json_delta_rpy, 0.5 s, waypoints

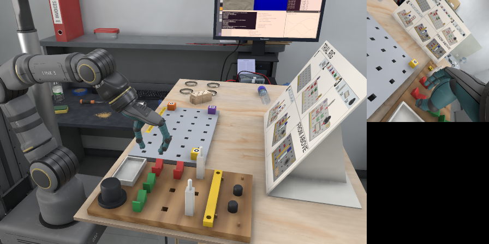R 365 -26 80, 0 1 -100, 100 1 0, 35, tips 13 16 104, 17 63 105, 3 63 105. Base. Camera 576 -590 438, -21 87 -44, 97 23 -1

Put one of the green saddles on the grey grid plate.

{"arm": {"position": {"x": 16.5, "y": -119.6, "z": -12.7}, "rotation": {"roll": -0.7, "pitch": 0.1, "yaw": -0.5}, "grip": 0.44, "thumb": {"thumb_x": 0.1, "thumb_y": -0.7, "thumb_z": 0.0}, "index": {"index_x": 0.0, "index_y": 0.1, "index_z": 0.0}, "middle": {"middle_x": 0.0, "middle_y": 0.1, "middle_z": 0.0}}}
